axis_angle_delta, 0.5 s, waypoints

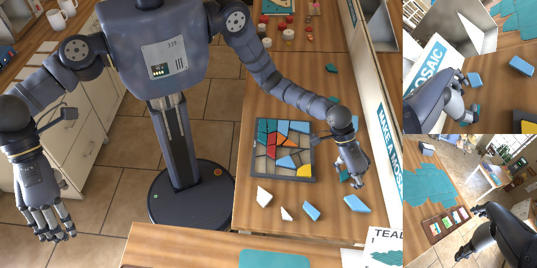R 481 -336 406, 0 0 -100, 100 0 0, 96, tips 15 -12 123, 21 106 124, 4 106 125, -13 107 122, -28 104 102. L 520 427 58, 2 1 -100, -99 -11 -3, 29, tips 15 -16 111, 16 -77 112, 6 -43 73, -10 -41 65, -21 -39 59. Base. Camera 882 -132 978, -62 17 -76, 36 93 -9

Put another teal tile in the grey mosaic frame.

right position: 0.0 0.0 0.0
left position: -3.5 5.1 -3.2; rotation: -0.15 0.00 -0.99 3.9; gripper: 3.1; thumb: 0.0 0.1 -0.1; index: 0.0 -0.1 -0.1; middle: 0.0 -0.1 0.1; ring: 0.0 0.0 0.1; little: 0.0 0.0 0.1
base: 0.0 0.0 0.0
